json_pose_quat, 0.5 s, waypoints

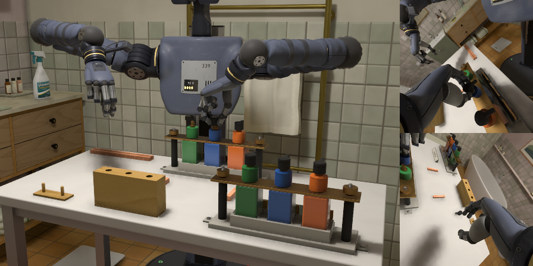R 471 -210 1043, 0 0 -100, 86 51 0, 39, tips 15 20 124, 24 73 125, 6 74 126, -10 41 66, -22 39 60. L 432 91 1015, -2 -4 -100, 33 94 -4, 15, tips 12 -33 124, 23 -64 125, 6 -62 124, -10 -43 56, -22 -42 51. Base. Camera 1655 211 1277, -96 -13 -24, -13 99 0
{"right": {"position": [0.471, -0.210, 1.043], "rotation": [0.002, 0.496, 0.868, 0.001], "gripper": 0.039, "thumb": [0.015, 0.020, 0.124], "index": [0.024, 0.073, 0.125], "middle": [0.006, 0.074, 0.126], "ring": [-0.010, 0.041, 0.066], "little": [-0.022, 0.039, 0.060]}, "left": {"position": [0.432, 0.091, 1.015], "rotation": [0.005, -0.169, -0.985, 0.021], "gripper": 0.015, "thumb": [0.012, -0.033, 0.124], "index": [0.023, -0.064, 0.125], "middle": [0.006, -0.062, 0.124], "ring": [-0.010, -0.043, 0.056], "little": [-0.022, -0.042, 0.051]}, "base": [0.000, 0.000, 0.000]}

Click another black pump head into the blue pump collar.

{"right": {"position": [0.471, -0.211, 1.043], "ring": [-0.010, 0.040, 0.066], "little": [-0.021, 0.039, 0.059]}, "left": {"position": [0.431, 0.091, 1.016], "gripper": 0.023, "thumb": [0.013, -0.028, 0.124], "index": [0.024, -0.069, 0.126], "middle": [0.006, -0.066, 0.125], "little": [-0.021, -0.041, 0.051]}}
